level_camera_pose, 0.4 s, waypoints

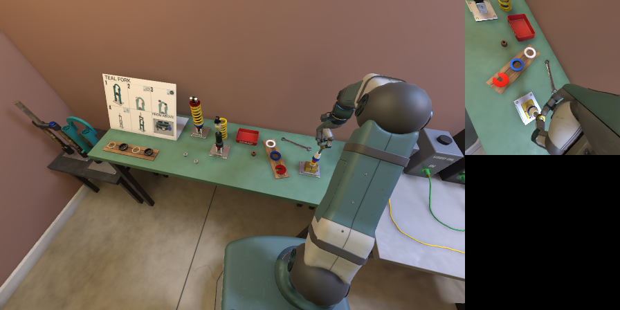R 390 624 502, 7 80 -60, -9 60 80, 3, tips 17 33 106, 18 58 107, 7 45 63. Base. Camera 798, 0 80 60, 100 0 0
R598656376507580440491560580003t500500500i500500500m500500500 B500500500

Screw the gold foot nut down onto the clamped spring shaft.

R597656375456580460560560553000t501508496i502493497
